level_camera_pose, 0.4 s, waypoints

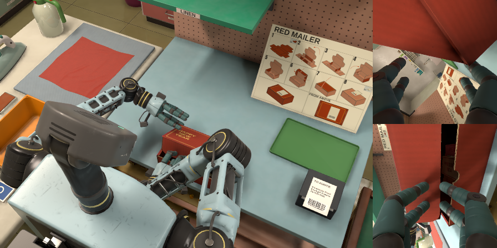R -61 1081 678, 43 37 82, -18 93 -33, 15, tips 19 -16 131, 19 15 131, -19 16 131, -19 -17 131. L -50 1072 837, 86 33 -40, 5 72 69, 91, tips 19 54 131, 19 -54 131, -19 -54 131, -19 54 131. Base. Camera 2011, -3 79 61, 100 3 0
R485770420543537582482593467015t500500500i500500500m500500500r500500500 L488768459586533460505572569091t500500500i500500500m500500500r500500500 B500500500

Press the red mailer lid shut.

R485771420537561570472579446016t500501500i500501500m500499500r500501500 L486769457588531464510561579075t500495501i500499500
